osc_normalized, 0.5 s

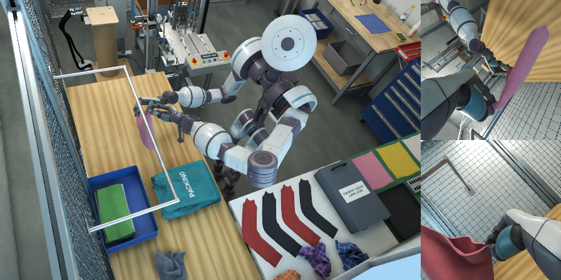R 626 -293 231, 72 68 -13, 69 -68 25, 0, tips 20 50 153, 30 64 155, 7 58 152. L 614 -176 416, 79 -61 -3, 55 69 47, 0, tips 19 -51 152, 32 -64 155, 5 -57 153. Base. Camera 1042 704 1669, -41 -39 -82, -85 49 19

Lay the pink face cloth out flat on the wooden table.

[-0.053, -0.123, 0.067, -0.227, 0.042, 0.030, 1.00, 0.000, 0.000, 0.000, 0.000, 0.000, 0.000, 0.000, 0.000, 0.000, -0.012, 0.036, -0.048, -0.208, 0.343, 0.067, 1.00, 0.000, 0.000, 0.000, 0.000, 0.000, 0.000, 0.000, 0.000, 0.000, 0.000, 0.000, 0.000]
